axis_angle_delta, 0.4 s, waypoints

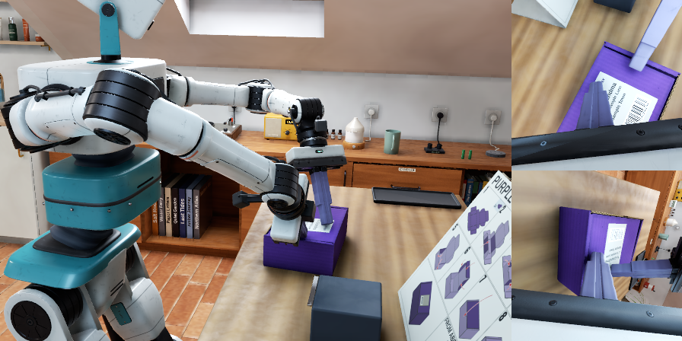R 496 -11 926, 5 77 -63, 4 63 77, 0. L 541 64 930, 27 -44 -86, -85 -52 0, 0. Base. Camera 636 -1014 1350, -22 93 -28, 97 24 2

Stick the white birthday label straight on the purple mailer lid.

right position: 0.1 -0.1 -1.2; rotation: -0.86 0.49 -0.16 0.8; gripper: 0.0
left position: 0.5 1.7 -0.4; rotation: 0.70 0.68 0.22 0.6
base: 0.0 0.0 0.0
